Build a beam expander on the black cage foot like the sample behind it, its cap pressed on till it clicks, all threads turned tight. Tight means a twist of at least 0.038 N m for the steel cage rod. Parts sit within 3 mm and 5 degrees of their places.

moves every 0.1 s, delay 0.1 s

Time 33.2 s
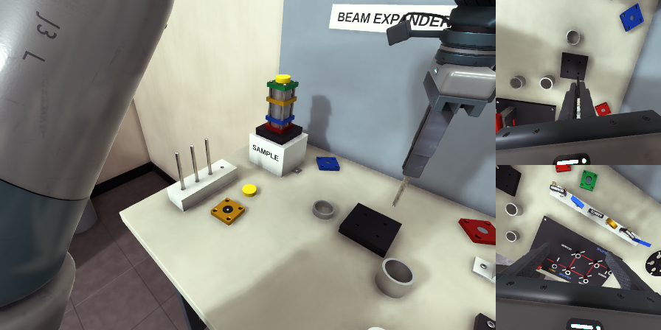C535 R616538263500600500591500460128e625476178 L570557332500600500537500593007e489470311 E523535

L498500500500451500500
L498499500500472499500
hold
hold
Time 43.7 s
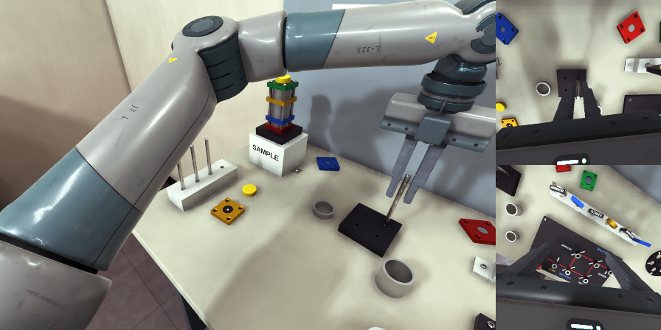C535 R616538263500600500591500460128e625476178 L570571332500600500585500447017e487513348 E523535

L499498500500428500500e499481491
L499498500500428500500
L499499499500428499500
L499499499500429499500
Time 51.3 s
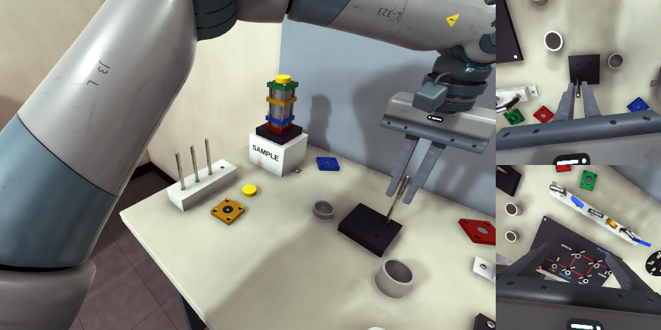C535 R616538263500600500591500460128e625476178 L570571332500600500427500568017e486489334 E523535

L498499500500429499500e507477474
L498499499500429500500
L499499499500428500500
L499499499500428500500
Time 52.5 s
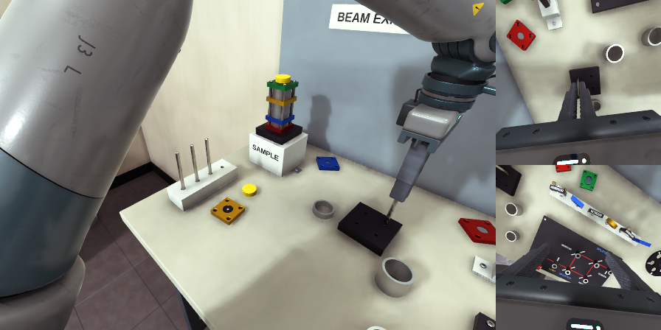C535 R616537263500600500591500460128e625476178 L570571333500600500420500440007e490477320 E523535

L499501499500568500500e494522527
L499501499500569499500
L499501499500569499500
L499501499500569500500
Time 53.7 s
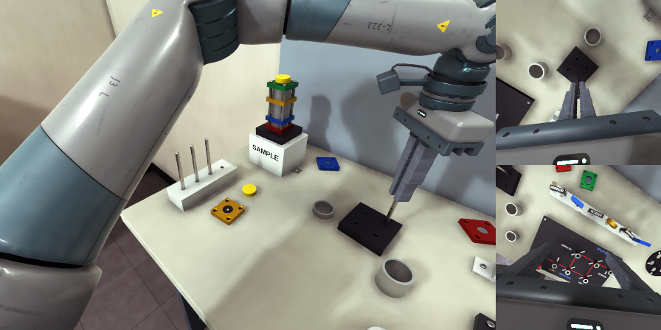C535 R616538263500600500591500460128e625476178 L570571332500600500509500600007e485499341 E523535

L499501499500569500500
L499501499500569500500
L499501499500569500500e503522510
L499501499500569500500
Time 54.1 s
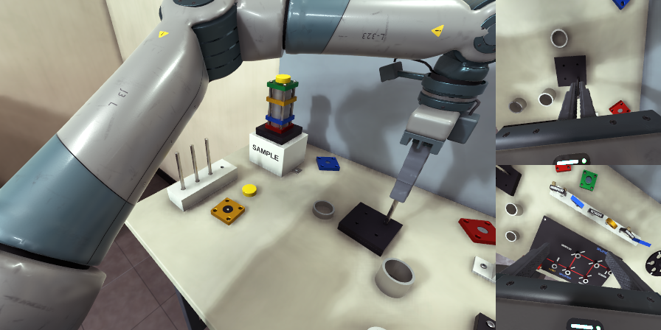C535 R616537263500600500591500460128e625476178 L570571332500600500576500565007e486506345 E523535

L498501499500565500500
L498501499500547500500
hold
hold
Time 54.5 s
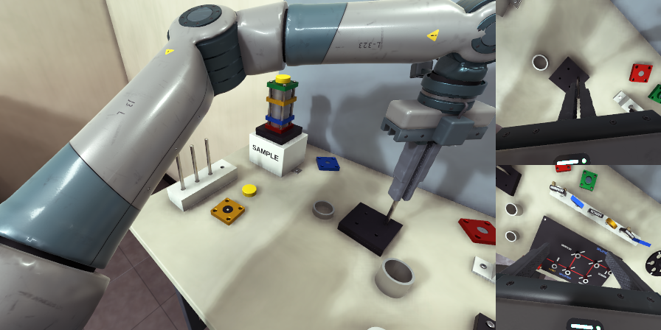C535 R616538263500600500591500460128e625476178 L570571332500600500600500499007e487511347 E523535

L498501499500504500500
hold
hold
hold
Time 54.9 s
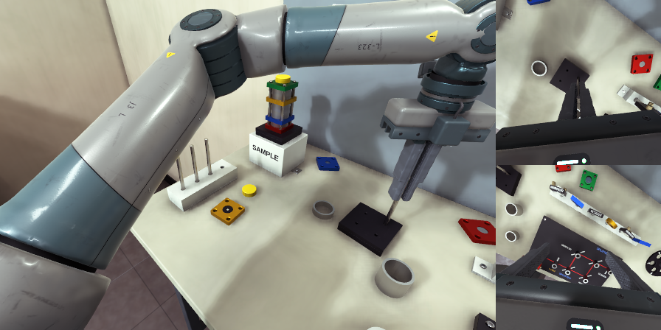C535 R616538263500600500591500460128e625476178 L570571332500600500599500490007e487512348 E523535

L499501499500482500510e500494497
L499500499500464500500
L499499499500450500500
L499497500500449500500
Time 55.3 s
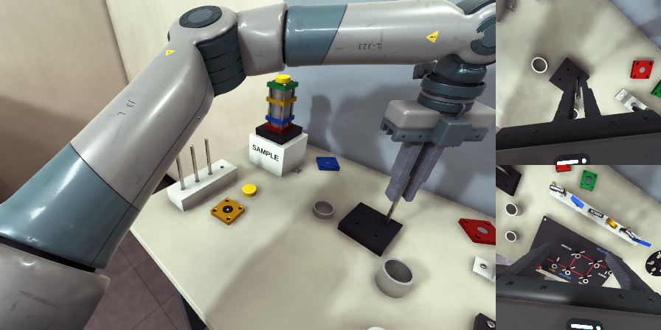C535 R616538263500600500591500460128e625476178 L570571332500600500600500505017e486511347 E523535

L499498500500462499500
L498499500
hold
L498499499500498500500
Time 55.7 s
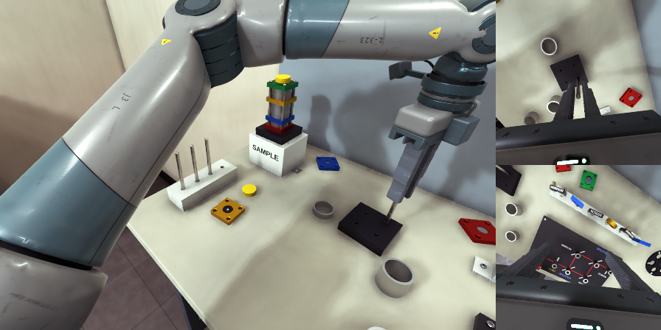C535 R616537263500600500591500460128e625476178 L570571332500600500588500548017e486507346 E523535

hold
L499499499500500500483
hold
hold
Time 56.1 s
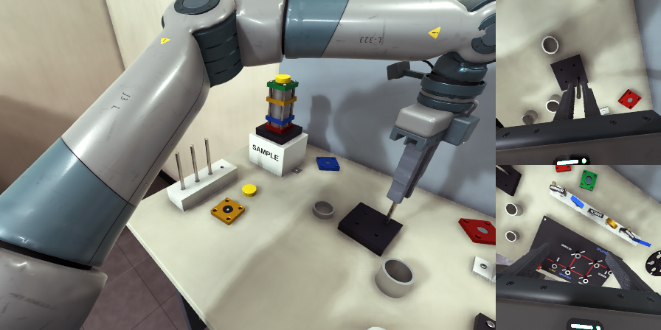C535 R616537263500600500591500460128e625476178 L570571332500600500586500551017e486507346 E523535

hold
L499499500500503500500
L499500500500517500500
L499501500501533500500
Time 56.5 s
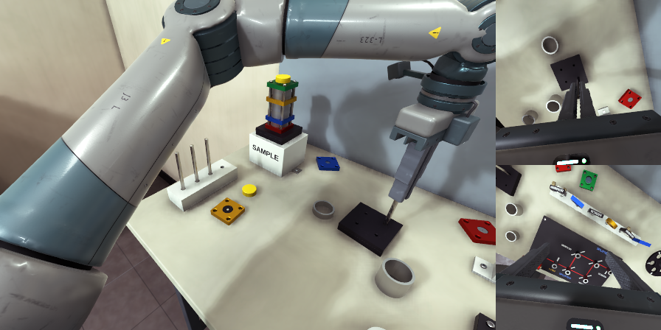C535 R616538263500600500591500460128e625476178 L570571332500600500586500551007e486507346 E523535

L499502499501545500500
L499503500500551500500e501515506
L499503500500553500500
L499503500500551500500
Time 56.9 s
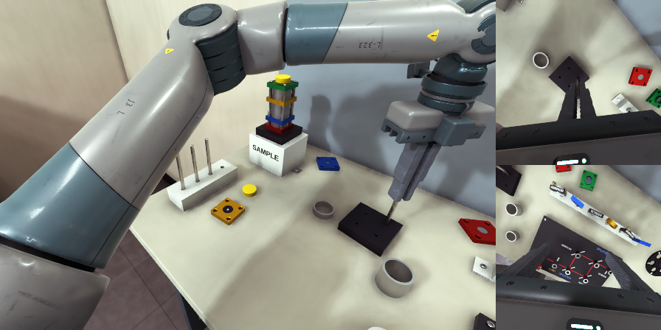C535 R616537263500600500591500460128e625476178 L570571332500600500599500511007e487511347 E523535

L498503500501537500500
hold
hold
hold
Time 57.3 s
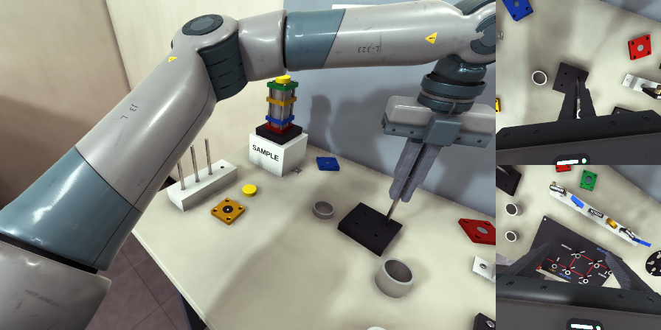C535 R616538263500600500591500460128e625476178 L570571333500600500594500465007e487514348 E523535

hold
hold
L499503500500523500500
L499503500500546500500
L499503500500564500500e504515504
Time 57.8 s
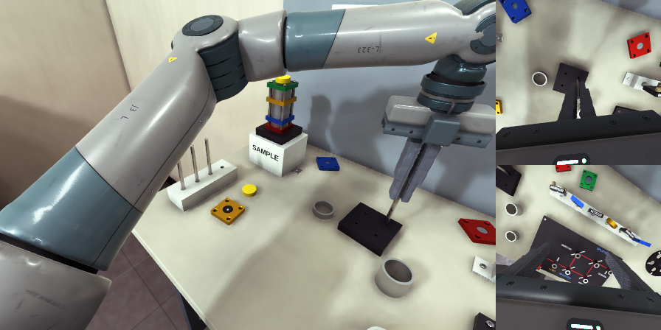C535 R616538263500600500591500460128e625476178 L570571333500600500591500460007e487514349 E523535

L499503499500570499500
L498503499501573499500
L498503499501570500500
L498503500500551500500
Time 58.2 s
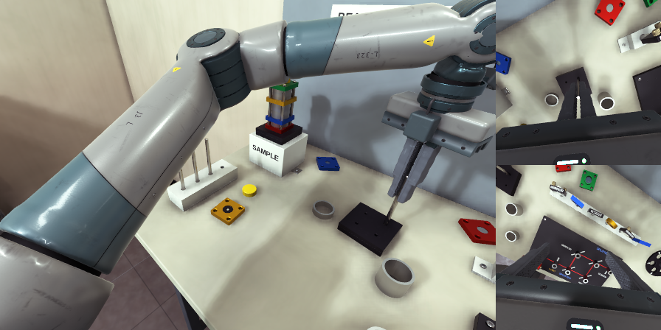C535 R616538263500600500591500460128e625476178 L570571332500600500540500408008e488519350 E523535

hold
hold
L499503500500504500500
hold
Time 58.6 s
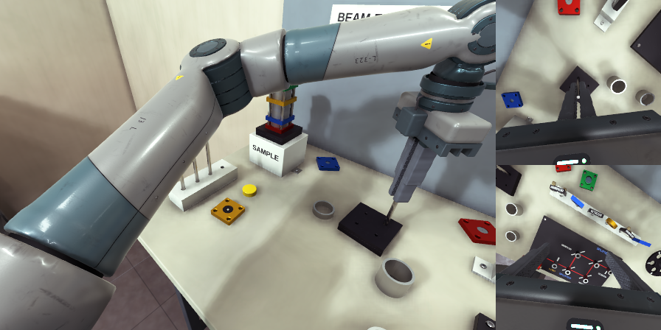C535 R616538263500600500591500460128e625476178 L570571333500600500498500400007e489522351 E523535

hold
hold
L499502500500477500510
L499501500500454500500e498489497
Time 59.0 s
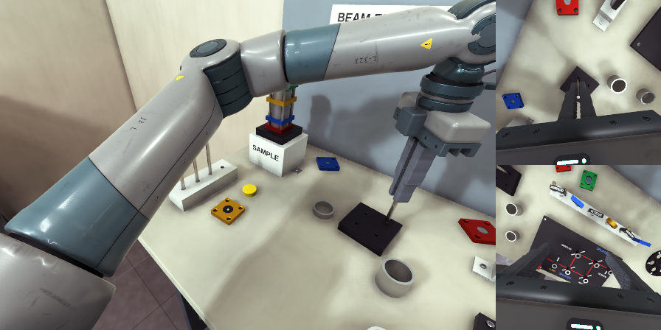C535 R616538263500600500591500460128e625476178 L570571333500600500496500400007e489522351 E523535

L499498499500436500500
L498495499500429500500
L498496498500427500500
L499498499500427499500
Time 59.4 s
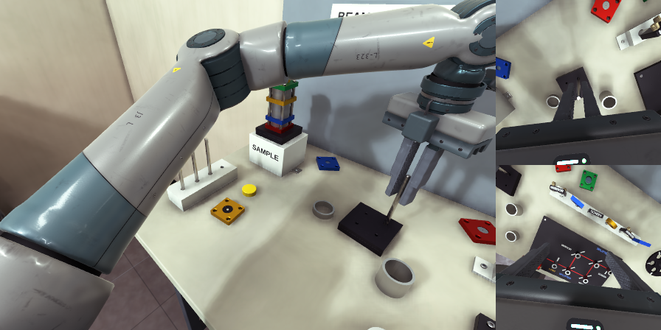C535 R616537263500600500591500460128e624476178 L570572332500600500544500410017e488518349 E523535

L499499500500427499500
L499499500500427499500e497483494
L498499500499426500500
L499498499499426500500
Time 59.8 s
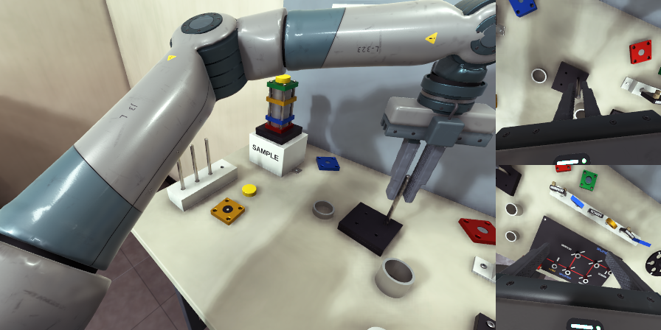C535 R616537263500600500591500460128e625476178 L570571332500600500598500482017e487513348 E523535

L499499499499426500500
L499499499500427499500e498478490
L498499500500427500500
L498499499500427500500
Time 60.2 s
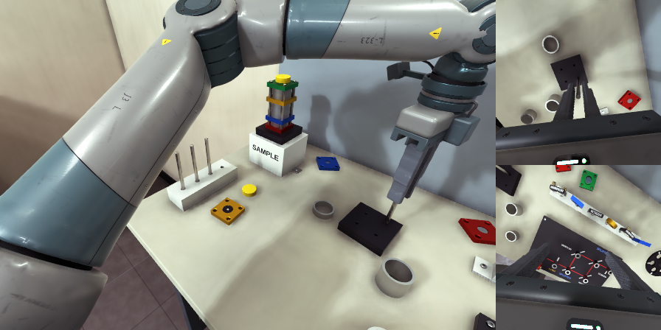C535 R616537263500600500591500460128e625476178 L570571332500600500585501553017e486506345 E523535

L498499499500427500500
L499499500500427499500
L499499500500427499500e501477485
L499499500500430500500
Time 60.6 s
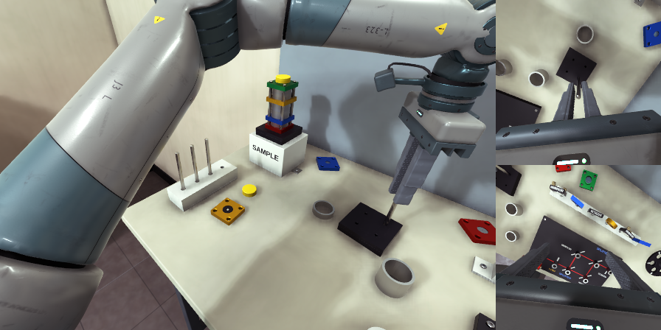C535 R616538263500600500591500460128e625476178 L570571332500600500508500600017e485499342 E523535

L499499499500449500500
hold
hold
hold
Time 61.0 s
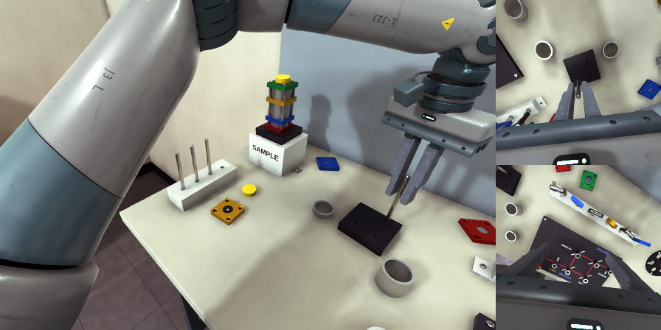C535 R616538263500600500591500460128e625476178 L570571332500600500448500585017e485493337 E523535

hold
L498499500500500500483
hold
hold
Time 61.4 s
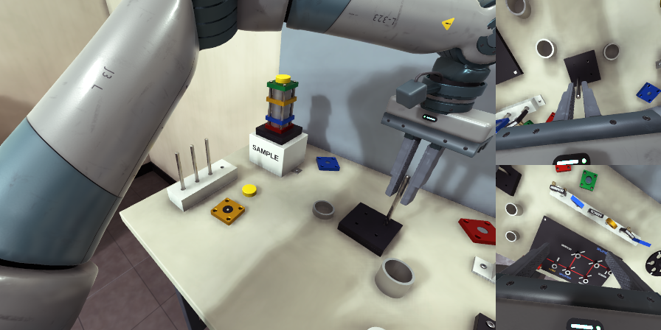C535 R616538263500600500591500460128e625476178 L570571332500600500446500584009e485493337 E523535

hold
L499499499500503500500
L499500499500519500500
L499501499500538500500
L499502500500553500500
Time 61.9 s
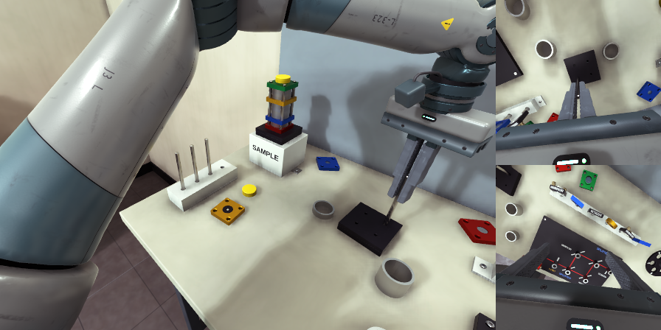C535 R616538263500600500591500460128e625476178 L570571332500600500447500585007e485493338 E523535

L498502500500559500500
L498503500500561499500e500521513
L498503500500559500500
L498503500500543500500
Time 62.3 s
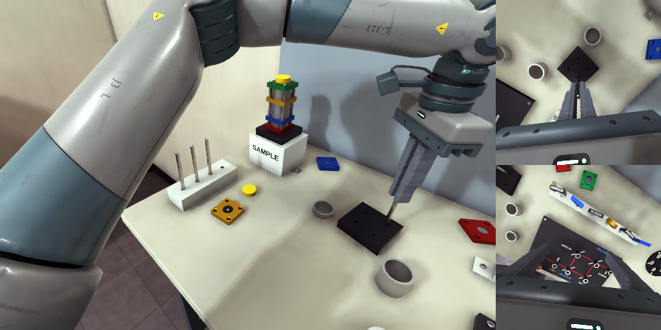C535 R616538263500600500591500460128e625476178 L570571332500600500509500600007e485500342 E523535

hold
hold
hold
hold
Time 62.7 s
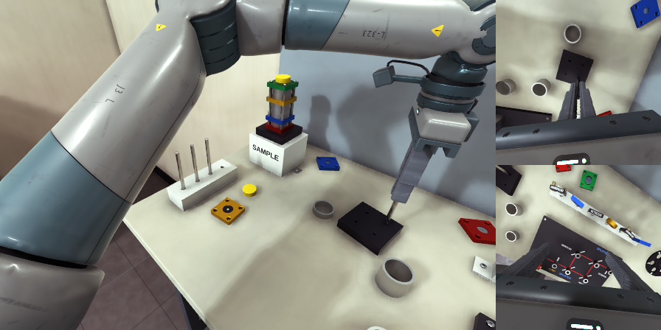C535 R616537263500600500591500460128e625476178 L570571332500600500545500590007e485502344 E523535

hold
L499503500500523500500
L499503500501546500500
L499503500501564500500
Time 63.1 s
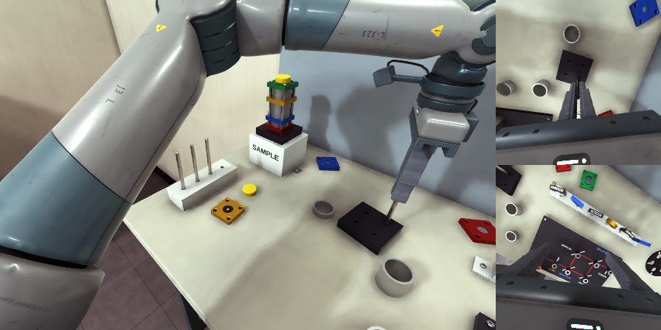C535 R616537263500600500591500460128e625476178 L570571333500600500549500587007e485503344 E523535

L499503500501571500500e504521509
L499503500500573500500
L499503500500570500500
L499503500500551500500
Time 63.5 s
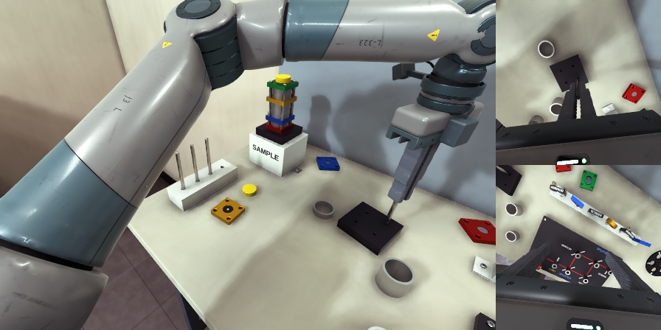C535 R616537263500600500591500460128e625476178 L570571332500600500595500530008e486509347 E523535

hold
hold
hold
hold
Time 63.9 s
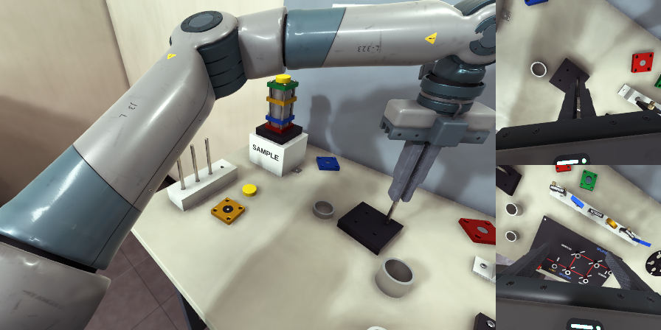C535 R616537263500600500591500460128e625476178 L570571333500600500599500488007e487513348 E523535

hold
L499502499500501500513
hold
hold
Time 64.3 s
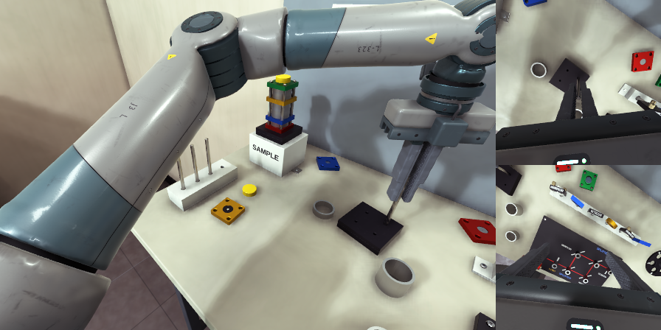C535 R616537263500600500591500460128e625476178 L570571333500600500599500486011e487513348 E523535

hold
L498492499501501499500
L498480500501502499500
L498464500500505500500
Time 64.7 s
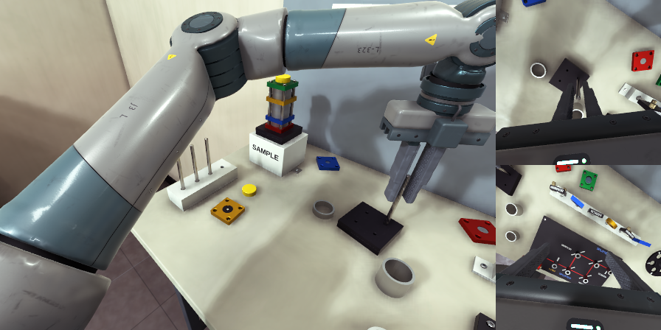C535 R616537263500600500591500460128e625476178 L570571332500600500599500485020e487513348 E523535

L498448500500507500500
L491443502500510500500e497473488
L477447507500511500500e483473494
L460461514500512500503e465478502
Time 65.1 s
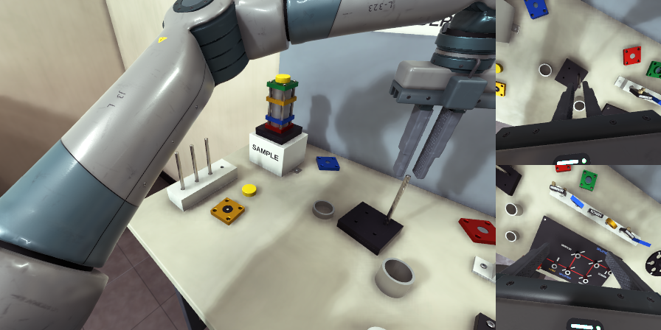C535 R616537263500600500591500460128e624476178 L569556333500600500597500477020e487507345 E523535

L446477521500511500500e451489511
L438490525500511500500e443497516
L435497526500510500500e437495513
L434499525500510500500e436496510
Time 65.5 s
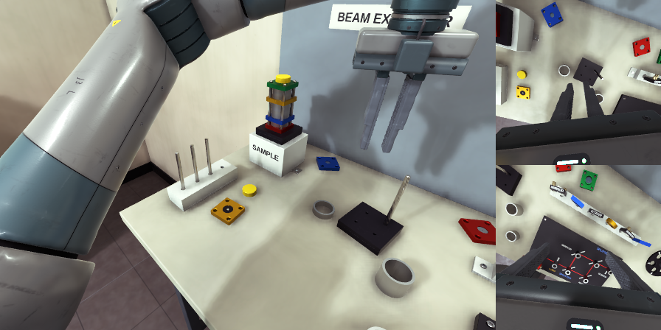C535 R616537263500600500591500460128e625476178 L555548339500600500594500466023e472501348 E523535

L434499524500510501500
L433499524500510501500
L434499525500511501500e439506504
L434500526500511500500e438502499
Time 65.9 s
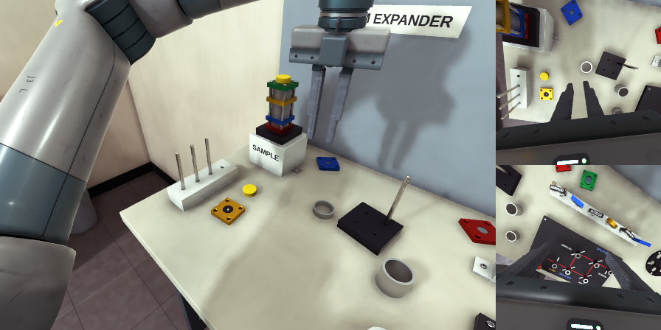C535 R616538263500600500591500460128e625476178 L531548349500600500589500454023e451501351 E523535

L434500526500510500500e439504496
L433499525500510500500e440508495
L433499525500510501500e443506491
L434499525500510501500e445506489
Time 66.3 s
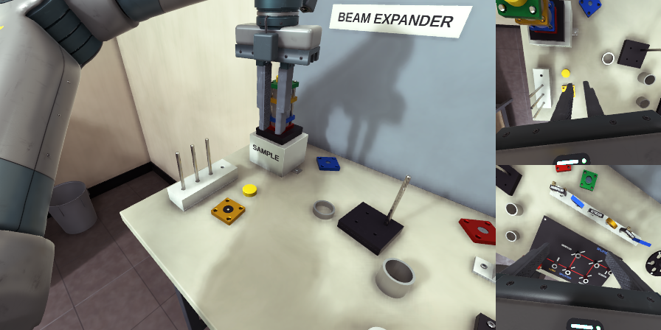C535 R616537262500600500591500460128e625476178 L510548358501600500582499443023e430503351 E523535

L434499525500510501500e448510489
L436504525500510501500e451517491
L439511524500510500500
L449519519501509501500
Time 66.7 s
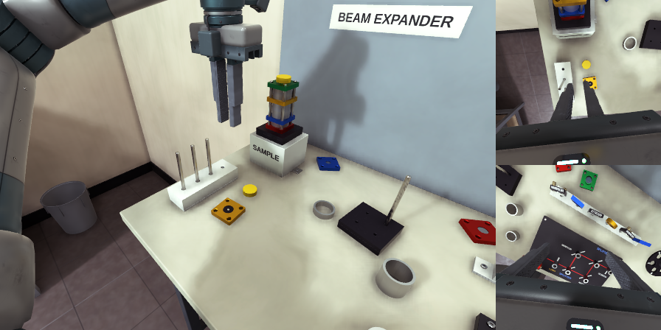C535 R616537263500600500591500460128e625476178 L489549366501600500575499434023e412506348 E523535

L466524512
L482522506
L493514502
L498506500500500500500
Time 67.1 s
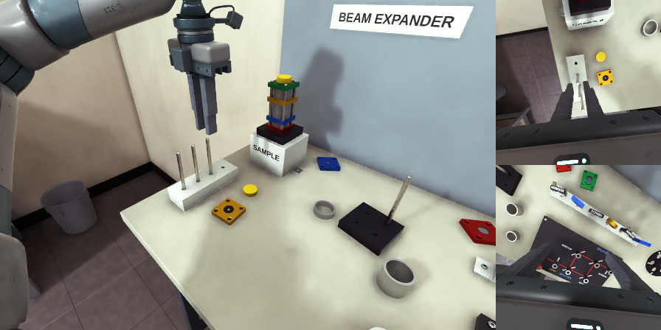C535 R616537263500600500591500460128e625476178 L478556371500600500571500429023e401514346 E523535

hold
hold
hold
L500509500
L500520500
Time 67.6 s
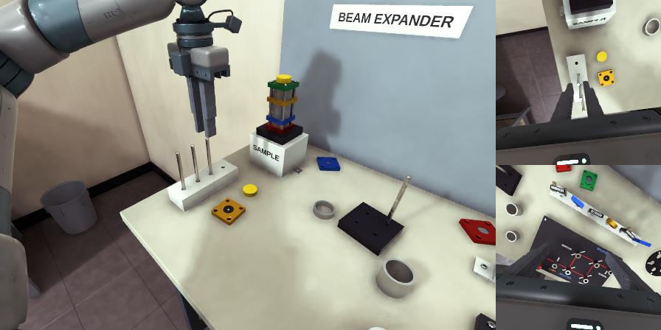C535 R616537263500600500591500460128e625476178 L478557371500600500571500429023e400515346 E523535

L499532500e494513502
L499536499
L499533499
L500526498
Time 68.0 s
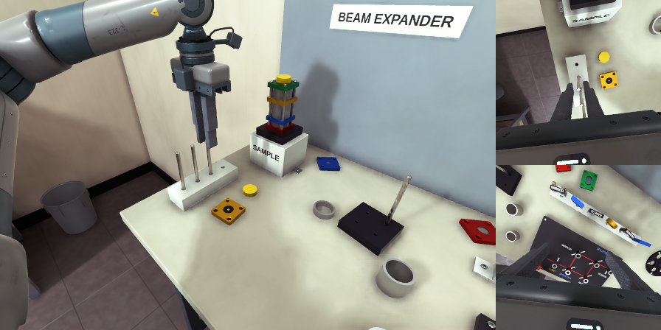C535 R616537263500600500591500460128e625476178 L478564371500600500571500430023e399518347 E523535

L500515499
hold
hold
L499500499500500500477
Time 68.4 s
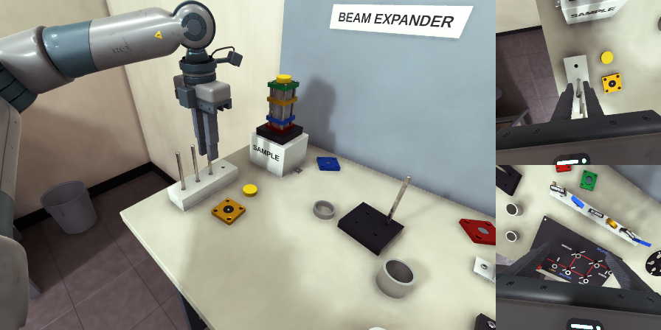C535 R616537263500600500591500460128e625476178 L478573371500600500571500430023e398522347 E523535

hold
hold
hold
L499497499
L499488499
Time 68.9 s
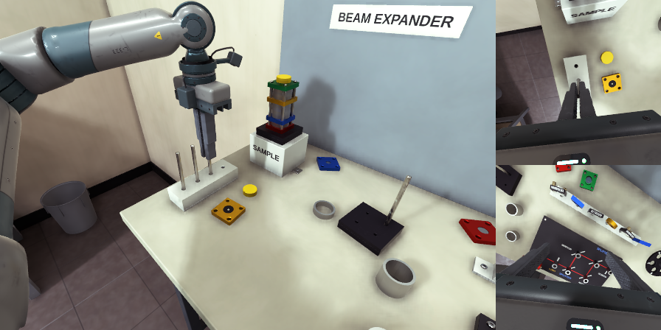C535 R616537263500600500591500460128e625476178 L478573371500600500571500430007e398522348 E523535

L500475499500499500500
L500462499500496500500
L500454499500492500500e509477496
L503448498500486500500e513471495
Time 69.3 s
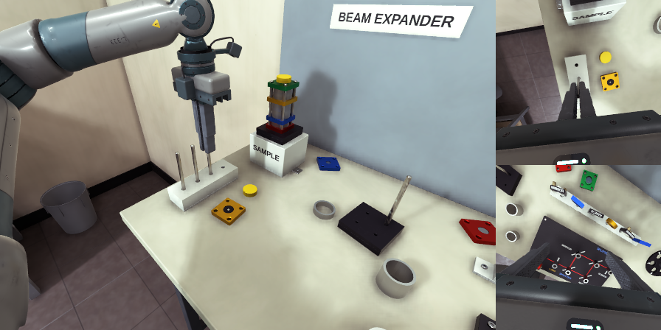C535 R616537263500600500591500460128e625476178 L478568371500600500571500430007e399519347 E523535

L506445495500481500500e515463491
L514449491500477500500e519458489
L522457487501476500500e524460491
L534470481501475500500e530466495
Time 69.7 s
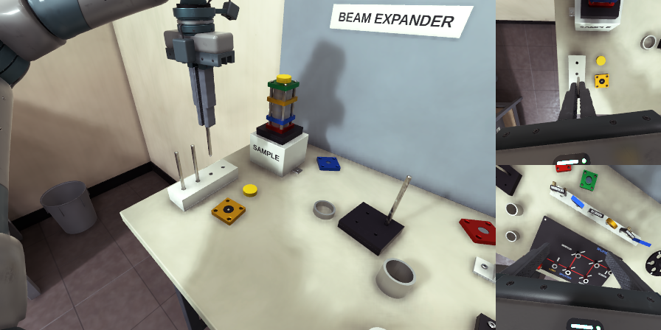C535 R616537263500600500591500460128e625476178 L479552370500600500582500442007e403508344 E523535

L543481477500476500500e535471499
L551490473500476500500e540474500
L556495470500476500500e544475500
L558498468500475499500e547476499
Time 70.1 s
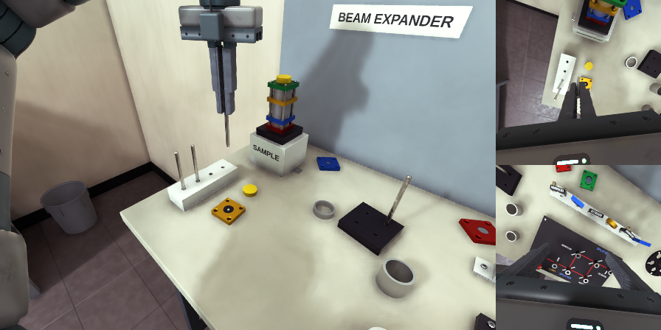C535 R616537263500600500591500460128e625476178 L492542364500600500596500471007e413497343 E523535

L559499467500475499500e549477498
L559500468499475499500e550478496
L559499468500476499500e553478494
L559499468500476499500e554479491
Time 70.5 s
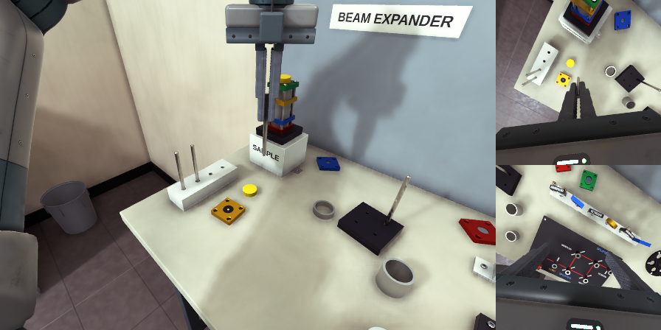C535 R616537263500600500591500460128e625476178 L512542353499600500600501499007e429489342 E523535

L559499468500476499500e555480488
L559500468500475499500e556484488
L559499469500475499500e557489489
L558499469500476499500e558490486
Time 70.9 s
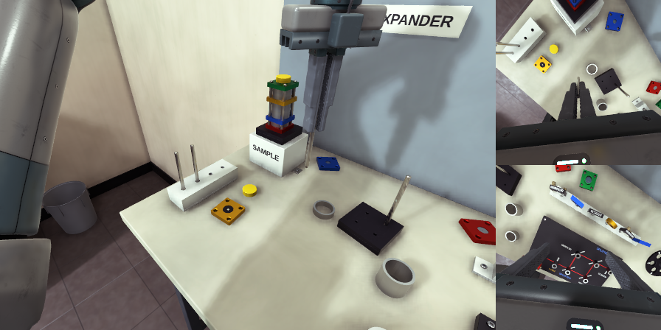C535 R616538263500600500591500460128e625476178 L531542343499600500597501526007e447482338 E523535

L557500469500476499500e557491483
L553505471500476499500e553492481
L547512474500476499500e547495482
L537523479500476499500
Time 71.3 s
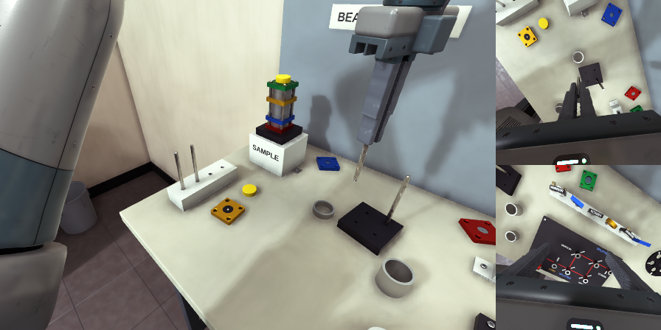C535 R616538263500600500591500460128e625476178 L550542333499600500586501552007e466479332 E523535

L527532485500476499500
L516534491500480499500
L508531495500481499500
L502521497500468499500
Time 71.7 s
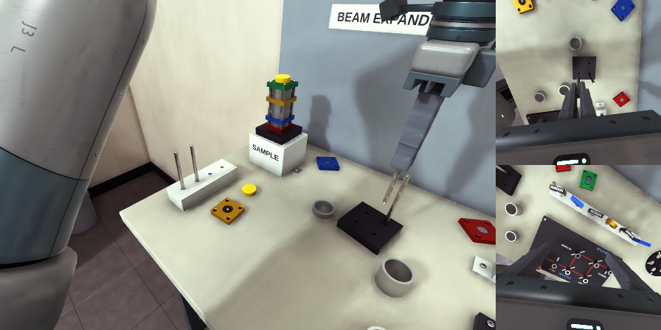C535 R616537263500600500591500460128e624476178 L561551327499600500569500573007e476479329 E523535

L500511498500450500500e506486483
L499504499500436500500e506478474
L499501499500433500500e507477471
L498500500500450500500
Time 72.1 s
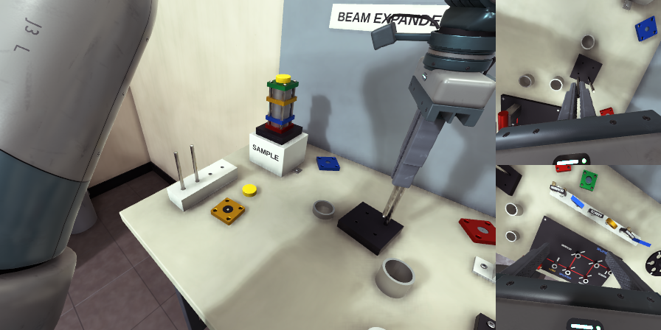C535 R616537263500600500591500460128e625476178 L562557326499600500528500596007e478476325 E523535

L498499500
hold
hold
hold
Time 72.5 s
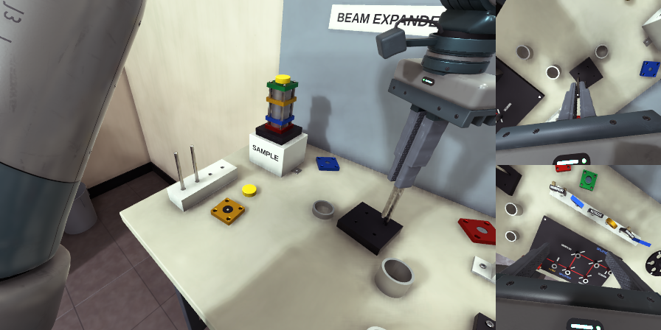C535 R616538263500600500591500460128e625476178 L562557326499600500485500599007e479472320 E523535

R499499499
hold
hold
L498499500
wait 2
L498510499
L498520499
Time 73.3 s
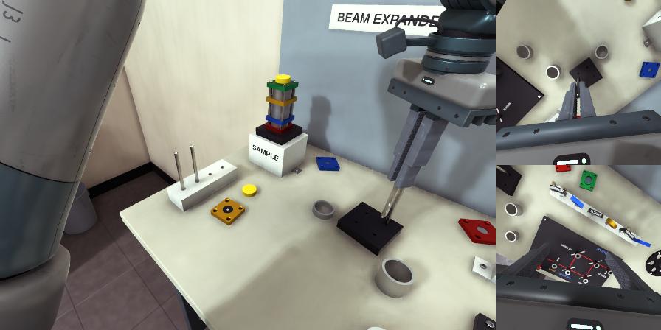C535 R616538263500600500591500460128e625476178 L562557326499600500485500599007e479471319 E523535

L498528500
L498528500
L498523500501499499500
L498516499
